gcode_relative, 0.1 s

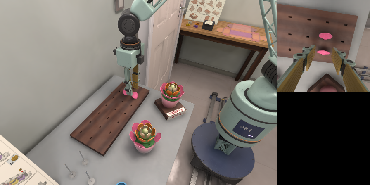R 369 -658 87, 0 4 -100, -100 -1 0, 52. Camera 907 -343 636, -65 -33 -68, -48 88 3

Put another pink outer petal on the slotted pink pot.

G91 G1 X0.5 Y-0.3 Z-0.5
